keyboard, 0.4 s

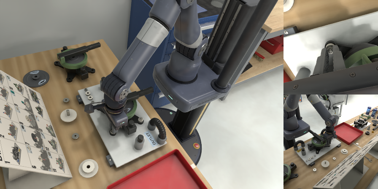R -16 705 457, 0 100 -1, -53 1 85, 12. Base. Camera 740, 10 74 67, 99 -13 0

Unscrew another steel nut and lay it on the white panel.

> z15
